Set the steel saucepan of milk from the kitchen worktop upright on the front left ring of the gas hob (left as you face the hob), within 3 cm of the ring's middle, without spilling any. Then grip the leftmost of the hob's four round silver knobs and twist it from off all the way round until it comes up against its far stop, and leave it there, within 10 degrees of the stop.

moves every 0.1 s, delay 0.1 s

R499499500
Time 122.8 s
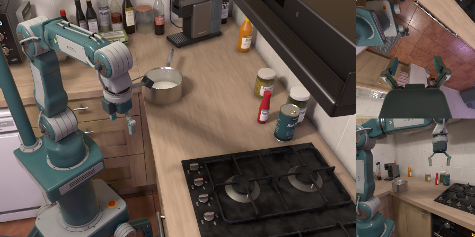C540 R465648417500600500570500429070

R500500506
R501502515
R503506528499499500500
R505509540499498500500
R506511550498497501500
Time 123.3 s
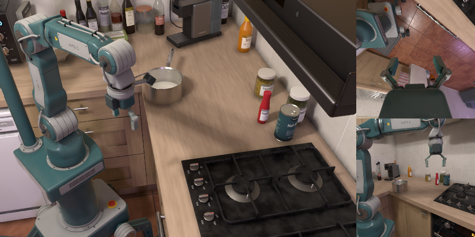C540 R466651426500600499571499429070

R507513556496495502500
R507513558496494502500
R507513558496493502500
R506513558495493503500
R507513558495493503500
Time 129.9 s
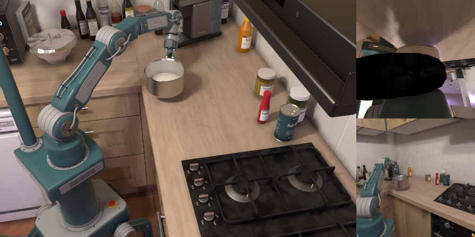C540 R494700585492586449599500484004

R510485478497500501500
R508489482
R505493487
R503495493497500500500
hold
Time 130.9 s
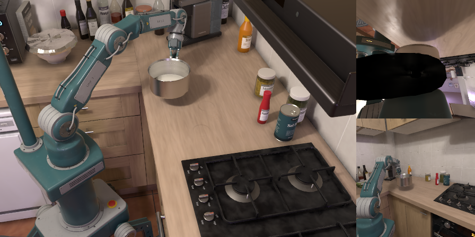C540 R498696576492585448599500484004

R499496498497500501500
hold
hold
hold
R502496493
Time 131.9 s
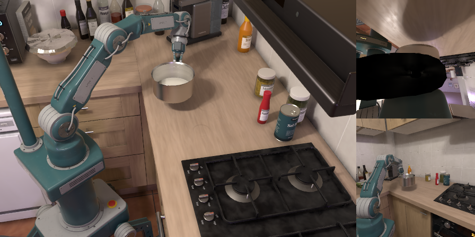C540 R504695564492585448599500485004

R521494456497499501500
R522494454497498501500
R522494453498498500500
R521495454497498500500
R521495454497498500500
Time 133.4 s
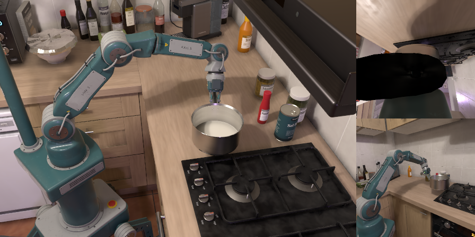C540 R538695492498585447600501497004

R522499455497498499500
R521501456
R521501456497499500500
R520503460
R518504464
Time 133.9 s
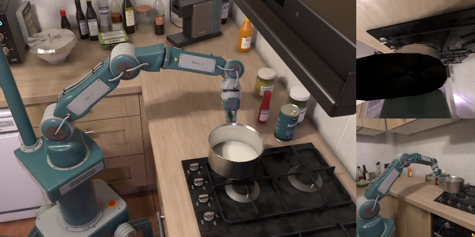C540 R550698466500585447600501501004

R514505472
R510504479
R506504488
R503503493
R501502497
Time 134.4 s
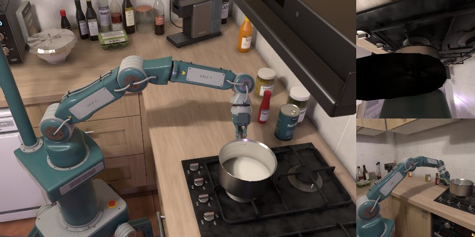C540 R556702455499585447600501500004

R500500498
hold
hold
R498496500
hold
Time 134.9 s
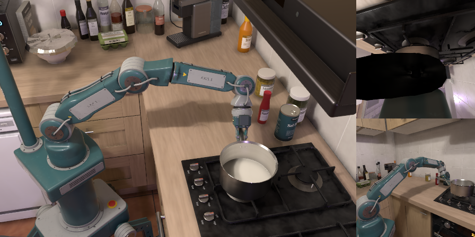C540 R556703455500584446600501500004

hold
R499496501497500500500
hold
R498496500
hold
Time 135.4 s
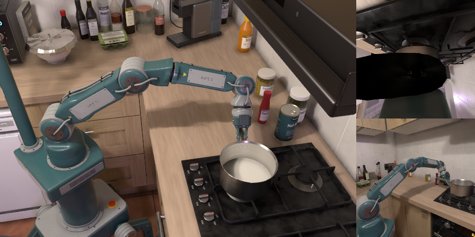C540 R556703455500584446600501500004

hold
hold
R499498500500500500538
hold
R499498500499500500500
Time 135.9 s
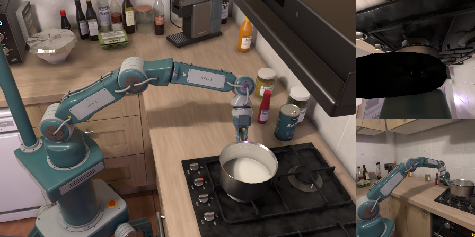C540 R556703454500585447600500500009

hold
hold
R498499500
R498498500
R498492500501500499500
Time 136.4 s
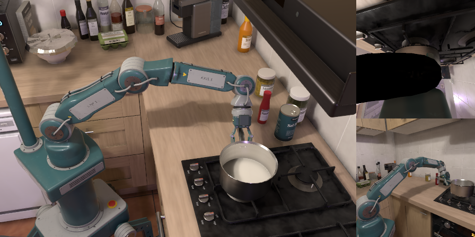C540 R556703454500584446600501500044

R498483500
R494470500501502499500
R487461501502506498500
R476467501506515496500
R467480502509525493500
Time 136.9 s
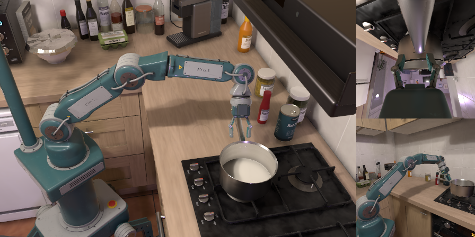C540 R551689455498587451599497489044

R463492502510530492500
R462499502511531492497
R463505500511531492500
R464509499511531491490
R465513498511531491500
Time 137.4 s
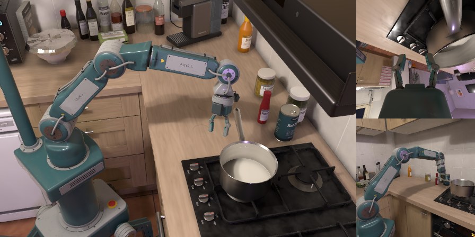C540 R532690456491596473577489437035

R467516496511531492492
R472520494511531492500
R476523492511531492500
R482526489509527493500
R488527487507521494500
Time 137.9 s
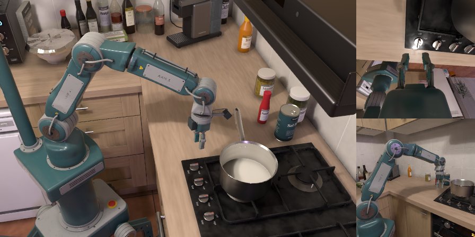C540 R518702452497600496529497404027

R493522489505512496500
R497513492
R499506496
R500502498500500500500
hold
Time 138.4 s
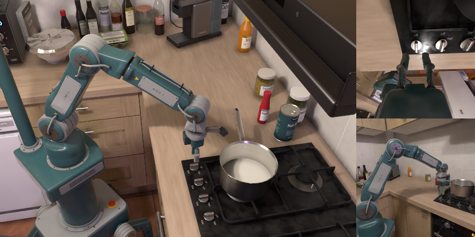C540 R517710448500600500519500402027

R499499500
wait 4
R498497501
R498497502
hold
hold
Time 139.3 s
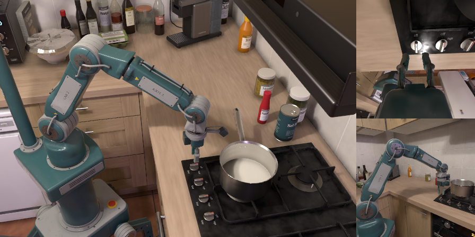C540 R517710449500600500519500402027

R498504500
R497510500500500500494
R497515500
R498517499500500500495
R498515499
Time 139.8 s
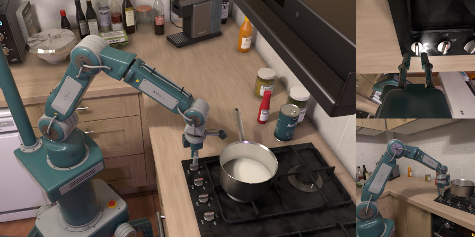C540 R516714449500600500519500402021

R499511500
hold
hold
R499498500500500499480
hold
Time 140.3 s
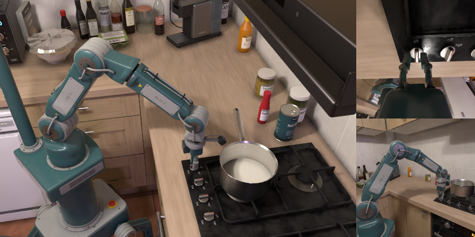C540 R516720449500600500519500402018

hold
hold
R498498502500502500500
R498498502500510500500
R498498502500521500500
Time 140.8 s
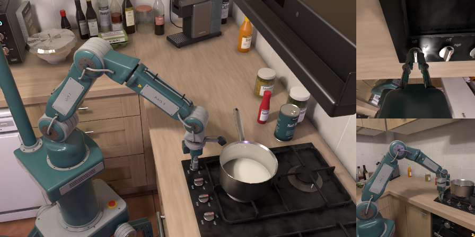C540 R517720448500600500517500401008

R498498502500535500500
R498498502500543500500
R498498502500536500500
R498498502500526500500
R498498502500521500500
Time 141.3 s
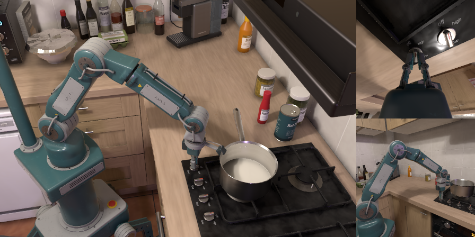C540 R517720448500600500462500408008

R498498502500519500500
R498498502500519500500
R498498502500521500500
R498498502500534500500
R498498502500548500500
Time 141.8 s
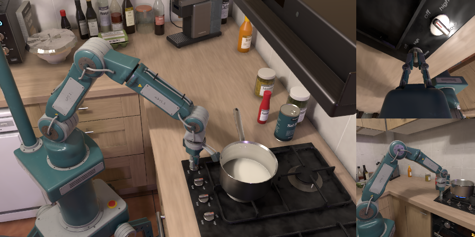C540 R517720448500600500431500428008

R498498502500554500500
R498498502500553500500
R498498502500540500500
R498498502500526500500
R498498502500519500500
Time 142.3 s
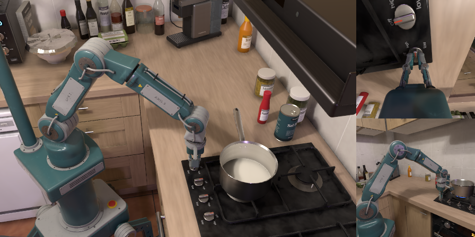C540 R517720448500600500400500505008

R498498502500517500500
R498498502500517500500
R498498502500518500500
R498498502500524500500
R498498502500528500500
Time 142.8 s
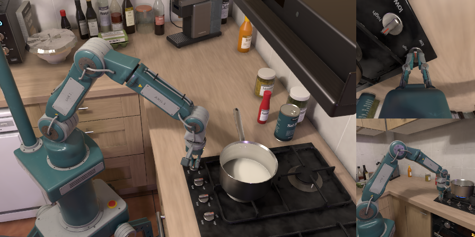C540 R517720448500600500407500537008

R498498502500522500500
R498498502500512500500
R498498502500508500500
R498498502500507500500
R498498502500507500500
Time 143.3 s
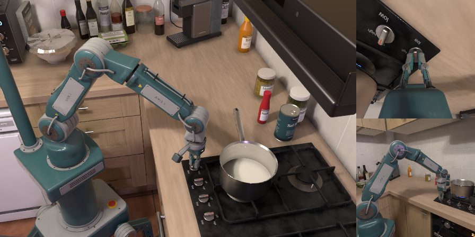C540 R517720448500600500424500564008

R498498502500507500500
R498498502500509500500
R498498502500512500500
R498498502500512500500
R498498502500510500500
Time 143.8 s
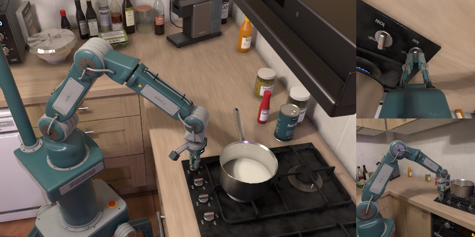C540 R517720448500600500435500576008

R499498500500499500500
hold
hold
hold
hold
R499498500500501500517
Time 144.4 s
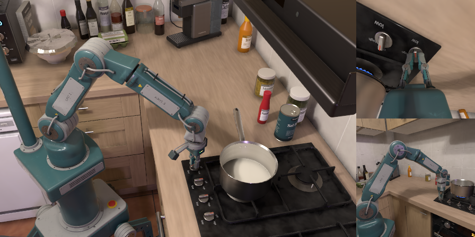C540 R517720448500600500436500577008

hold
hold
hold
hold
R498492501
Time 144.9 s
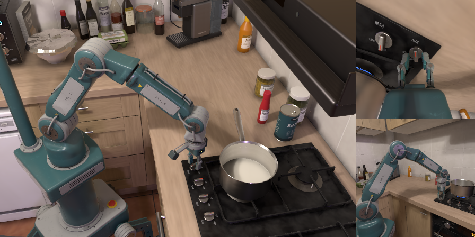C540 R517720448500600500436500577026

R498484501500500500505
R497473502
R494464504500500500533
R491458507
R489456509500500500533
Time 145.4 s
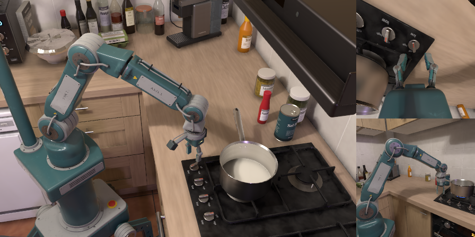C540 R515705450500600500436500577052

R489458508
R490462507
R493471505
R497480502
R499490500
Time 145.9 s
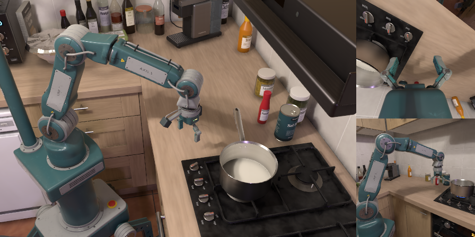C540 R511689453500600500436500577070

R499495500
hold
hold
hold
hold
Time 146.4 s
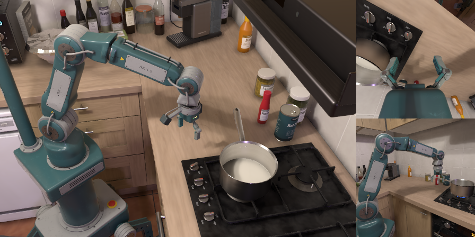C540 R511687453500600500436500577070

R499499500
hold
R499499500
hold
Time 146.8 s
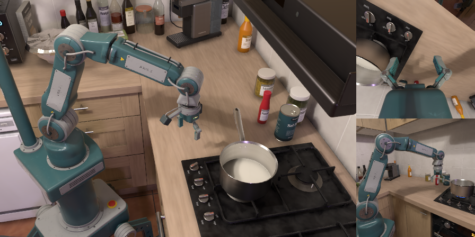C540 R511687453500600500436500577070

hold
hold
hold
hold
hold
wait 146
done
